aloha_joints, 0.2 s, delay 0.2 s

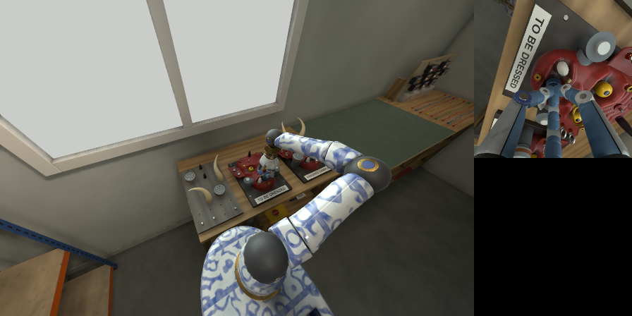R joints -85 -66 -99 113 -70 73 17, 381 -274 945, 1 0 -100, 100 -6 1, 0, tips 0 -5 146, 6 4 146, -5 4 146. Torso joints 585. Base. Camera 9 112 1610, 60 -34 -72, -49 -87 0
[-1.479, -1.144, -1.725, 1.978, -1.229, 1.268, 0.289, 0.00, 0.000, -0.005, 0.146, 0.006, 0.004, 0.146, -0.005, 0.004, 0.146, 0.585, 0.000, 0.000, 0.000]

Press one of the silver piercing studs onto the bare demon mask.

[-1.449, -1.080, -1.651, 2.042, -1.157, 1.285, 0.329, 0.00, 0.000, -0.010, 0.144, 0.007, 0.004, 0.143, -0.006, 0.003, 0.144, 0.585, 0.000, 0.000, 0.000]
